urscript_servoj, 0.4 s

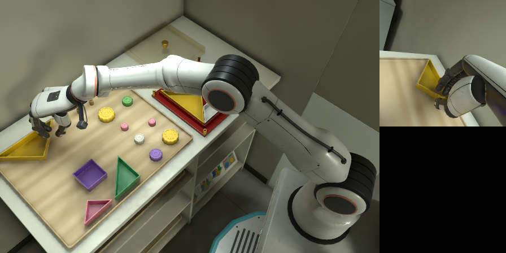R joints 3 54 67 43 25 -71, 900 41 79, 16 5 -99, 92 34 17, 13, tips 21 49 176, 34 83 178, 9 84 178, -14 57 94, -30 55 85. Torso joints 530. Base. Camera 277 496 1044, 19 -55 -81, -92 -38 4
servoj([0.0544, 0.9486, 1.1656, 0.7528, 0.4376, -1.2325])
rq_move(230)
set_thumb([0.021, 0.049, 0.176])
set_index([0.034, 0.083, 0.178])
set_middle([0.009, 0.084, 0.178])
set_ring([-0.014, 0.057, 0.094])
set_little([-0.030, 0.055, 0.085])
set_torso([0.530])
set_base([0.000, 0.000, 0.0000])

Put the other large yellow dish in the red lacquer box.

servoj([0.0511, 1.0347, 1.0699, 0.9528, 0.4943, -1.4925])
set_little([-0.031, 0.056, 0.084])
